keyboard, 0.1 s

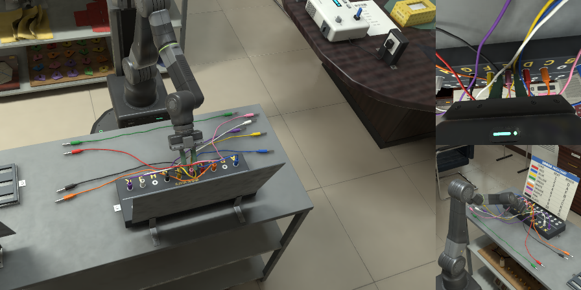R 42 1156 777, 23 72 -65, 94 0 33, 23. Base. Camera 1232, 9 79 60, 99 -12 0

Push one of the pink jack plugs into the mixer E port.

> a2 r7 w6
